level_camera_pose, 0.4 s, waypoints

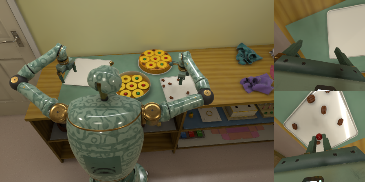R 291 986 963, 1 100 -2, 27 2 96, 21. L -477 910 960, -1 100 0, 48 1 88, 110. Base. Camera 1078, -1 75 67, 100 2 0
R573746491501600498527502596021 L381728490499600500548501588110 B500500500

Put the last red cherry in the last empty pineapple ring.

R536747500501600498527502596020 L381728490499600500548500588110
